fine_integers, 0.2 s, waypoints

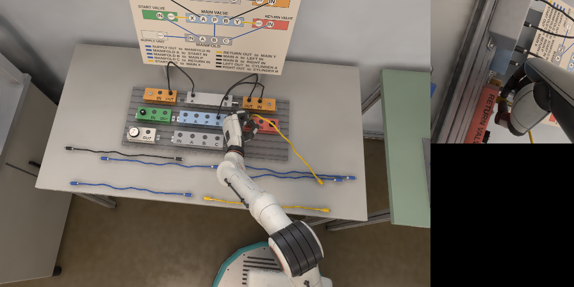R 757 214 60, 67 -65 -36, 71 71 4, 0, tips 22 54 154, 26 81 156, 9 64 89, -15 62 79, -31 59 72. Base. Camera 236 308 1230, 32 3 -95, 10 -100 0
75718,21351,5965,7765,18084,-4868,0,2208,5421,15383,2573,8053,15633,906,6424,8877,-1457,6173,7870,-3142,5940,7152,0,0,0

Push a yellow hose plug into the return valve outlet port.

75734,21349,6070,7764,18080,-4862,0,2608,7021,14583,2973,6453,14733,905,6413,8811,-1457,6073,7870,-3066,5943,7161,-1,5,1
